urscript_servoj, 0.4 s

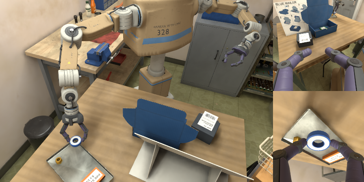R joints 90 83 -117 70 -46 4 18, 335 -691 83, 28 -14 -95, 46 89 0, 47, tips 0 -32 146, 0 32 147. L joints 53 76 -67 108 -28 38 145, 377 229 255, 20 -92 -35, -98 -21 0, 28, tips 0 22 146, 0 -23 146. Torso joints 654. Base. Camera 915 -735 887, -62 39 -68, 50 86 4
servoj([1.5679, 1.4517, -2.0423, 1.2182, -0.8076, 0.0650, 0.3121]) # right
rq_move(160) # right
set_thumb([0.000, -0.032, 0.146]) # right
set_index([0.000, 0.032, 0.147]) # right
servoj([0.9203, 1.3305, -1.1661, 1.8856, -0.4857, 0.6683, 2.5350]) # left
rq_move(198) # left
set_thumb([0.000, 0.022, 0.146]) # left
set_index([0.000, -0.023, 0.146]) # left
set_torso([0.654])
set_base([0.000, 0.000, 0.0000])

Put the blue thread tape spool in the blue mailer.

servoj([1.5828, 1.4630, -1.9704, 1.5707, -0.9782, -0.1023, 0.4586]) # right
rq_move(190) # right
set_thumb([0.000, -0.018, 0.143]) # right
set_index([0.000, 0.011, 0.141]) # right
set_thumb([0.000, 0.022, 0.145]) # left
set_base([0.000, 0.000, -0.0004])
